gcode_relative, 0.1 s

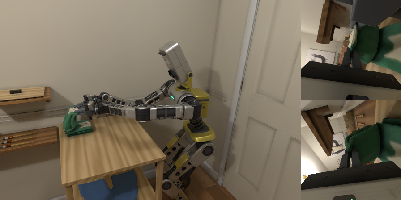R 755 -91 938, 92 33 -22, -21 -5 -98, 8. L 736 -13 936, 96 -20 -19, -20 -6 -98, 6. Base. Camera 501 1220 1488, -18 -91 -36, -98 18 2

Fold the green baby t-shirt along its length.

T1 G91 G1 X-2.2 Y-0.6 Z-3.4 A-0.1 B0.6 C0.9 S8.2
T2 G91 G1 X-2.5 Y-0.5 Z-3.7 A0.4 B0.8 C0.8 S4.1
